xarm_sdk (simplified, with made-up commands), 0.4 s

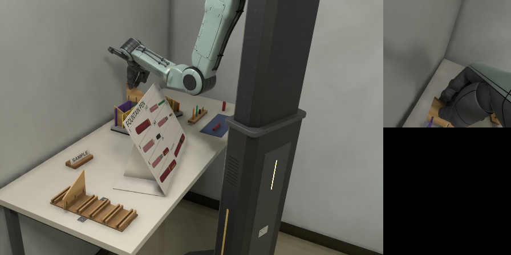R 645 -13 186, 29 8 -95, 37 -93 3, 0, tips 20 47 148, 31 64 150, 10 65 149, -14 51 67. Base. Camera -762 905 817, 66 -61 -45, -65 -75 6
arm.set_servo_cartesian([644.7, -12.8, 185.9, 177.9, -17.5, 22.5])
arm.set_gripper_position(0)
arm.move_thumb(20.2, 46.6, 148.2)
arm.move_index(30.9, 64.0, 150.2)
arm.move_middle(10.1, 64.5, 149.1)
arm.move_ring(-13.6, 51.5, 66.9)
base.move(0.0, 0.0, 0.0)

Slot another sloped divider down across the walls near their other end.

arm.set_servo_cartesian([644.2, -13.4, 159.6, 177.9, -17.5, 22.5])
arm.move_thumb(26.0, 80.4, 132.3)
arm.move_index(27.0, 46.0, 142.3)
arm.move_middle(7.0, 50.1, 141.3)
arm.move_ring(-13.5, 51.5, 66.9)
base.move(-0.1, 0.0, 0.0)
